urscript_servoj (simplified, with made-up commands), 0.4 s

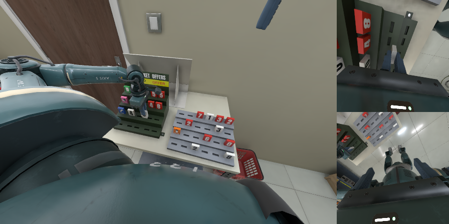R joints 154 13 -101 86 -29 100 -108, 288 -3 539, 0 0 -100, 0 -100 0, 110. L joints 62 88 -75 121 -98 79 -34, 338 390 127, 0 0 -100, -92 -39 0, 11. Torso joints 489. Base. Head 37 47. Camera 93 48 556, 55 41 -73, 60 -80 0
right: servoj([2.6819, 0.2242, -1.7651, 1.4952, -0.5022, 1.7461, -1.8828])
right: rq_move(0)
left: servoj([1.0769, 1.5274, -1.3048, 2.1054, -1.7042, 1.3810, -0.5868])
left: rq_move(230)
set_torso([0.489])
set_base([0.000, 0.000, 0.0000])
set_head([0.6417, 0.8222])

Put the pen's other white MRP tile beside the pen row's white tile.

left: servoj([1.0387, 1.5997, -1.3157, 2.0094, -1.6825, 1.3054, -0.7387])
left: rq_move(255)
set_base([0.000, 0.000, 0.0001])
set_head([0.6395, 0.8203])
